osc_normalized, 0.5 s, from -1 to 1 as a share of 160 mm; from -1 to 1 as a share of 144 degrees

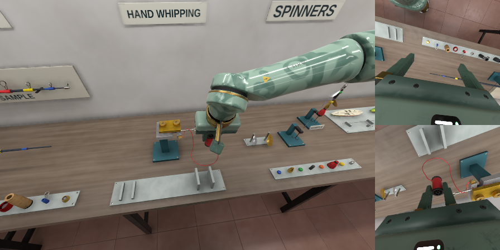R 460 -126 170, 28 0 -96, 9 100 2, 26. L 374 431 283, 0 0 -100, 0 100 0, 110. Base. Head -8 45. Camera 176 -11 525, 70 -10 -71, -14 -99 0

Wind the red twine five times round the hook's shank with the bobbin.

[0.574, -0.358, -0.481, -0.005, -0.020, 0.151, 0.97, 0.000, 0.000, 0.000, 0.000, 0.000, 0.000, -1.00, 0.000, 0.000, 0.000, 0.000, 0.000]
